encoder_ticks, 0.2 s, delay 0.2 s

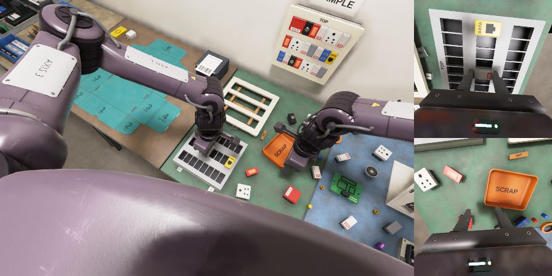R joints 93 37 -125 105 -57 -6 -99, 416 -172 90, 0 0 -100, 96 -26 0, 56. L joints 83 27 -118 100 -60 -12 -124, 399 103 54, 0 0 -100, -96 26 0, 44. Torso joints 847. Base. Camera 112 19 718, 44 14 -89, 30 -95 0
3110,2468,621,3247,1404,1980,923,56,2988,2352,701,3182,1371,1914,640,44,847,0,0,2048

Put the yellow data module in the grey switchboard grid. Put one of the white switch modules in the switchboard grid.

3113,2472,621,3255,1402,1978,926,56,2994,2358,704,3197,1365,1913,648,34,846,0,0,2048
